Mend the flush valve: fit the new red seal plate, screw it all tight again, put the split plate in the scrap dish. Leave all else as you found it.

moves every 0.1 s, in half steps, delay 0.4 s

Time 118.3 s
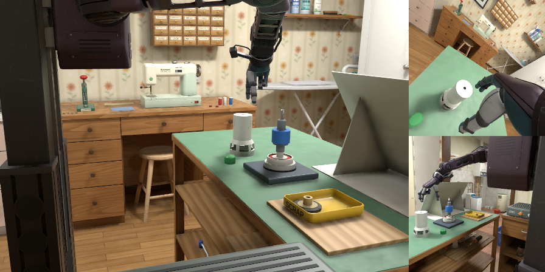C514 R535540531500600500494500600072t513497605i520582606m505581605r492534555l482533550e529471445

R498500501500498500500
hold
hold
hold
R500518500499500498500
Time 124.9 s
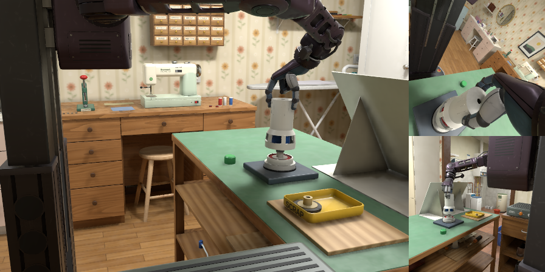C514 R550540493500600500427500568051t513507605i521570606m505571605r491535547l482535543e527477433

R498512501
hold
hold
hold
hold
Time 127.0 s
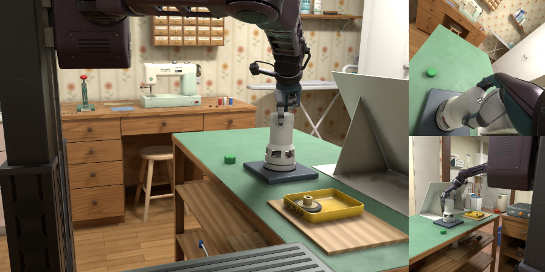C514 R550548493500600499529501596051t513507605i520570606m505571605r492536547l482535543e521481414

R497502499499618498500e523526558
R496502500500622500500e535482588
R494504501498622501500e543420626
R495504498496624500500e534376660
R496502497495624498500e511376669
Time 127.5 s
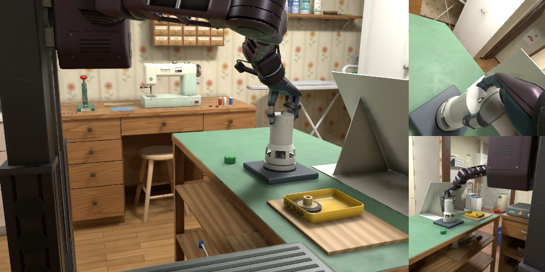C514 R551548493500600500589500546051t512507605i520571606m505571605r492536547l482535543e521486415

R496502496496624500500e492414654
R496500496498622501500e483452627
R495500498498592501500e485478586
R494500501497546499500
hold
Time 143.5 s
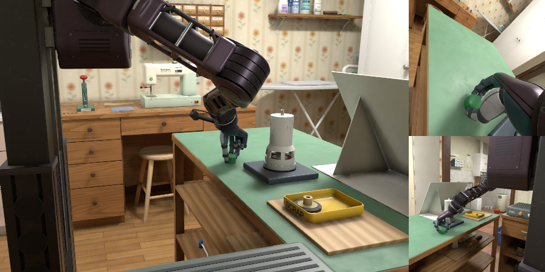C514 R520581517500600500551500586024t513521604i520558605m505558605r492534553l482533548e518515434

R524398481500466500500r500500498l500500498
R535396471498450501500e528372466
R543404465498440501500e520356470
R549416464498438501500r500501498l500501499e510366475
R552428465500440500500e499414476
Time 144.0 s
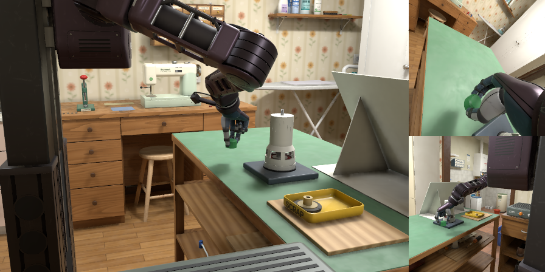C514 R521567516500600500547500588024t513521604i520557605m505558605r492534550l482533545e521506431

R551440468502442499500e495470476
R551446463500438500500
R554450460500430500500
R554454460501428502500
R550464461501430502500
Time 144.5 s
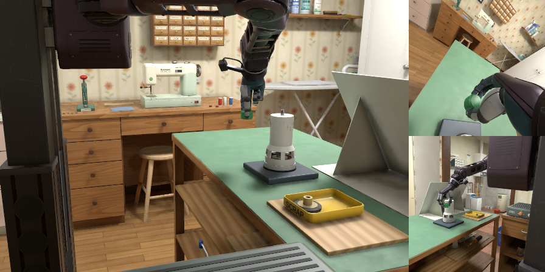C514 R531545508501600499502501600024t513521604i520557605m505558605r492534548l482534543e525478423

R545482464500438500500e514504540
R540498469498444501500e512494546
R527506478497462499500
R512504489497482499500e506488521
Re505484509
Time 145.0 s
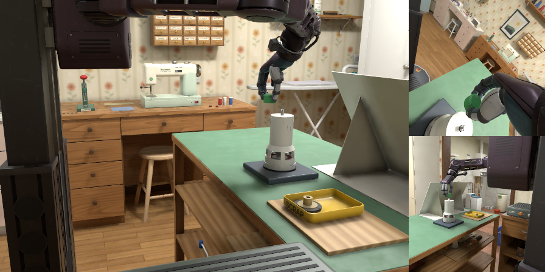C514 R544533498500600500449500586024t513521604i520557605m505558605r492534548l482534543e525480424

hold
R496500502
hold
hold
hold
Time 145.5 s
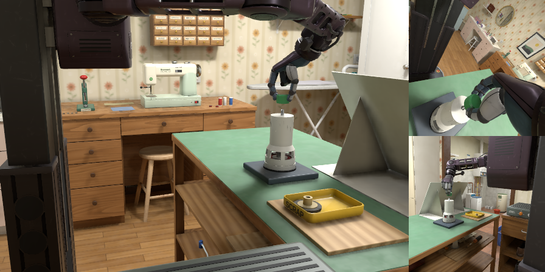C514 R551533493500600500427500568024t513521604i520557605m505558605r492534548l482534543e527478430

R498510501
R498520501
R498526501
R498522501e503506505
R498520501
R498516501
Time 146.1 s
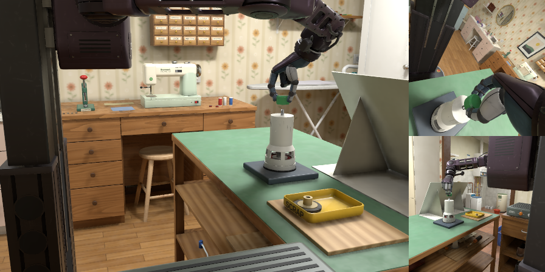C514 R551535493500600500427500568024t513521604i520557605m505558605r492534548l482534543e527478431

R496512502
hold
R498500501
hold
hold
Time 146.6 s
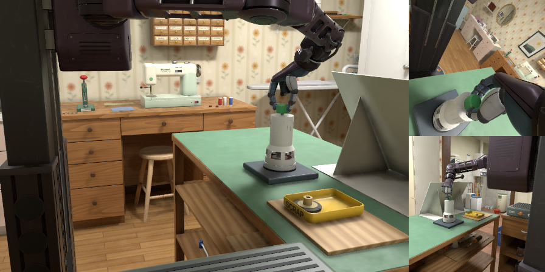C514 R551540493500600500427500568024t513521604i520557605m505558605r492534548l482534543e527480431

R498500501500516500500
R498500501500536500500
R498500501499570498500
R498500501499598498500
R498500501500610500500e474450435
R500500500502604499500
R500500500502588499500
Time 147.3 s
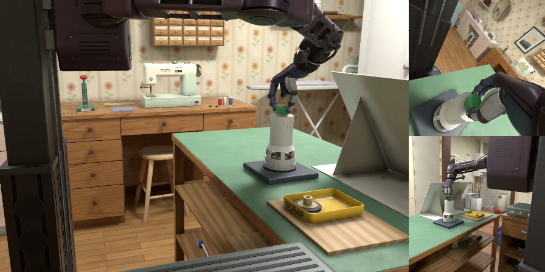C514 R551540493500600500435500576024t513521604i520557605m505558605r492534548l482534543e527481429

R499498503502564499500
R499500503500546500500
R500500500500540500500
R498500501500536500500e500438540
R496500500499536503500
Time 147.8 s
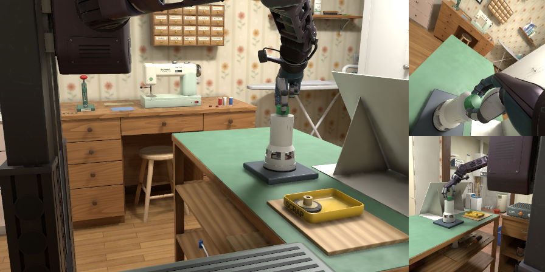C514 R551540493501600499511501599024t513521604i520557605m506558605r492534548l482534543e522469417

R496502500499542503500
R496502500498568501500
R498500501499596498500t503514496r500501499l500501499
R500500500501616497500
R500500500501622497500e524536548
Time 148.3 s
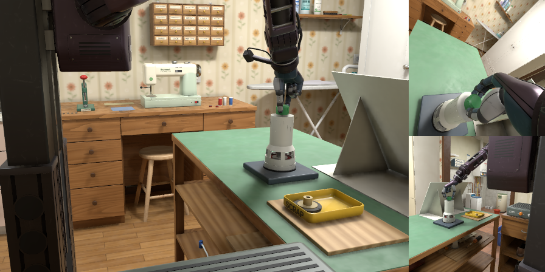C514 R551540493500600500544500590024t512521604i520557605m506558605r492534548l482534543e521455424

R498500501500624500500e526494592
R496500502498622501500e520454624
R496500502498622501500e508434640
R496500500497624499500e494436644
R496500500497624499500e482446641
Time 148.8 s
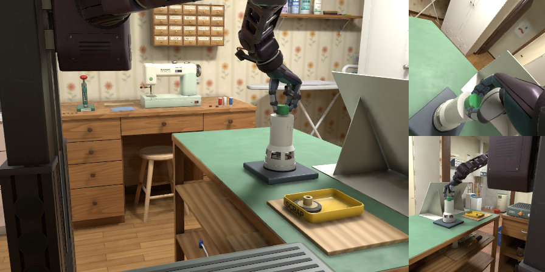C514 R551540493500600500594500533024t514521604i520557605m506558605r492535547l482535542e524468423

R497500499497618499500e477466619
R496498502500582500500
R496498502500538500500e493498530
hold
hold
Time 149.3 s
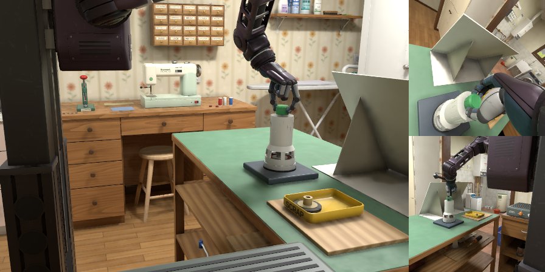C514 R551541493500600500576500436024t514521604i520557605m506558604r492535547l482535542e525456455

hold
Rt500508498i499496499m500496499
R496500500500496500500t500501500i500499500m500499500
R496498500500484500500t500498500i500502500m500502500
R496498502500464500500t500496500i500504500m500504500
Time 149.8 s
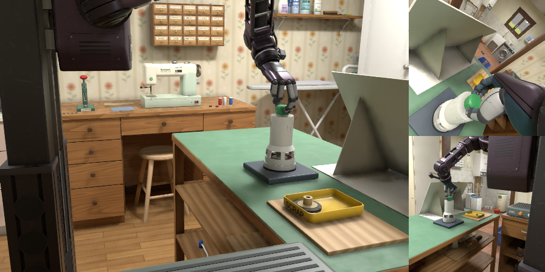C514 R551540493500600500549500413024t514521604i520557605m506558604r492535547l482535542e523454464

R498498501500430500500
R498498501500400500500e508494427
R497498499500384500500t499498500i500502500r500500501l501498502e511504398
R497498499501380502500t499499500m500501500r500499505l500498505e510522378
R496500502501378502500r500499504l500499503e506546360
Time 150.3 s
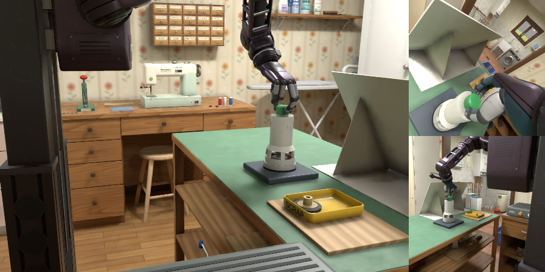C514 R551540493500600500563500422030t514518604i520560605m506560605r492535547l482535542e523453463

R496500502502378499500l500501504e497570347
R500498500502378499500r500499504l501500503e484568362
R502498499502382499500l501499503e477544393
R500498500502406499500r500500504l500499502
R499498503504430498500
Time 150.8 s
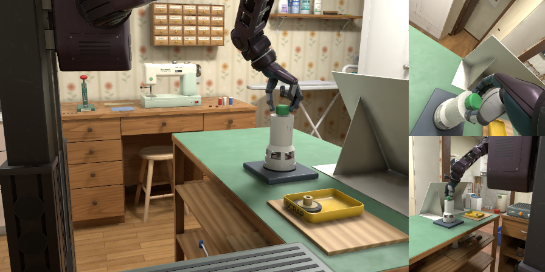C514 R550540493499600499600501509034t513516604i520563605m506562605r492534551l482533546e525456439

R497498504502444499500l500500501
R499500503501450502500t499500500
R500498500500452500500e499454534
R503496501501456497500
R502498504501460497500
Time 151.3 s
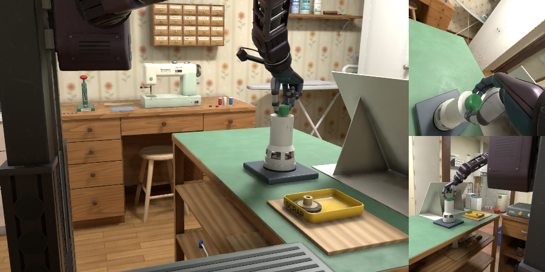C514 R550540493500600500562500579034t513516604i520563605m506563605r492534555l482533549e522463419

R498500501500460500500
R497500499500460500500
R497498499500458500500
R499500503500452500500
R499500503500426500500e513558518
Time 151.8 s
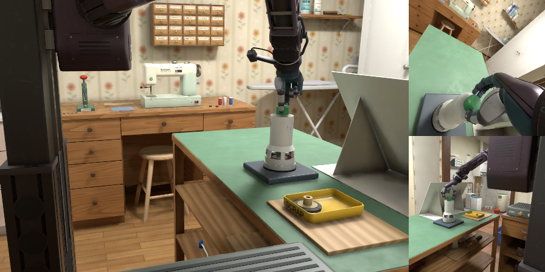C514 R551540493500600500528500596034t512516604i520563605m506563605r492534555l482533550e522459421

R498500501500398500500
R496498502500382500500
R497500504500388500500e524530582
R497500504500428500500
hold
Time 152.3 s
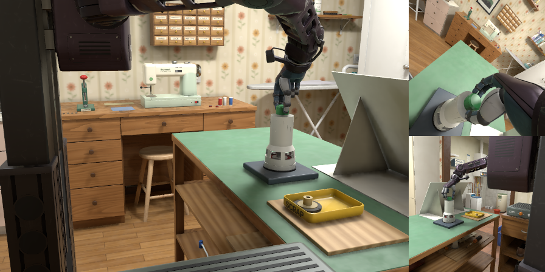C514 R551540493500600499481501598034t512516604i520563605m506563605r492534555l482533550e523474418

R496498500499494498500
hold
Rt500501500i500499500
Rt500504500i500496500m500496500
hold
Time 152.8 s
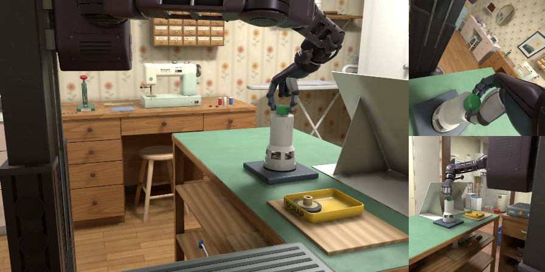C514 R551540493500600500427499568034t512516604i520563605m506563605r492534555l482533550e527481431

Rt500504500i500496500m500496500
Rt500499500i500496500m500496500
Ri500496500m500496500
Ri500498500m500501500
Rt501507499i499498499m500499499
